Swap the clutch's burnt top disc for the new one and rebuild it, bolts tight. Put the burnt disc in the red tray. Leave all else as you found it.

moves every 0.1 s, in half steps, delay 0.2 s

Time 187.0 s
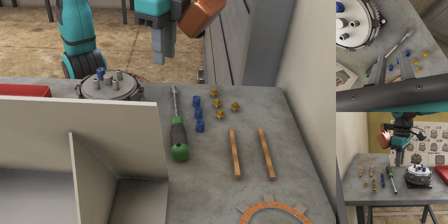C537 R496568383500600500554500584024

R380518497
R409532497
R448540498
R473540500
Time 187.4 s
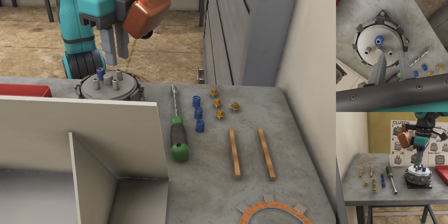C537 R474569382501600500554499584024

R490528501
R496516501
hold
hold
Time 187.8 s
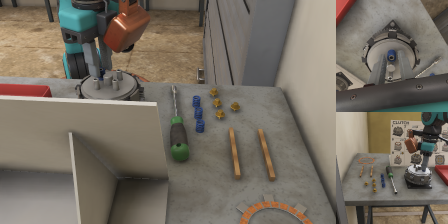C537 R468575381500600500554500584024

hold
hold
R498498501500500500476
hold
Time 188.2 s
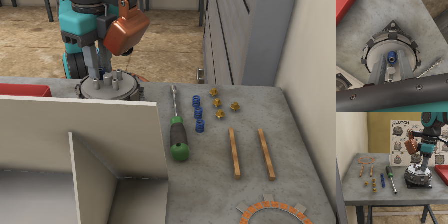C537 R468576381500600500554500584024

hold
hold
R500490503
R500476503
R500462503
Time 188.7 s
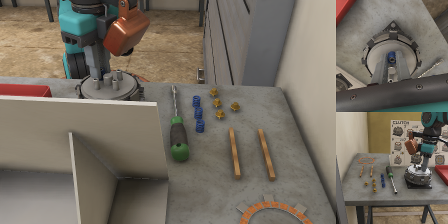C537 R468576381500600500554500584016

R498450501
R508448503
R526450509
R556462518
